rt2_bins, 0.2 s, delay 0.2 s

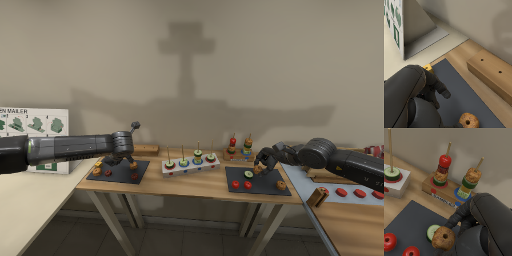R 539 -188 87, -7 34 -94, 98 19 0, 18, tips 15 22 124, 15 66 125, 7 44 68, -10 40 61, -21 39 55. L 515 392 70, 34 -6 -94, -15 -99 1, 27, tips 15 -18 124, 15 -76 126, 6 -43 74, -10 -40 65, -21 -40 59. Base. Camera 88 14 548, 83 14 -54, 16 -99 0

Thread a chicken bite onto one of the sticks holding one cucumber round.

0 142 159 146 128 128 128 247 128 128 128 128 128 128 128 128 127 128 129 127 128 128 128 126 166 128 129 128 136 183 128 128 128 128 128 128 128 128 128 128 128 128 128 128 128 128 128 128
